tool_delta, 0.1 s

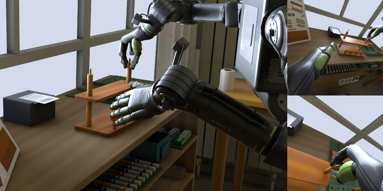R -30 300 1509, -5 100 4, -76 -6 65, 8, tips 14 35 124, 23 56 125, 6 60 126, -10 42 56, -22 42 51. L 50 311 1045, 35 57 74, 92 -7 -38, 28, tips 56 -104 74, 26 -141 100, 4 -153 102, -18 -145 97, -40 -123 85. Base. Camera 469, 2 26 97, 100 -6 0

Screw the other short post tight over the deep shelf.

R500500501500500481504t500497500i500504500m500503500r500499500l500500500 L500500500500500500499t500500501i500497496m500500500r500500500l500500499 B500500500
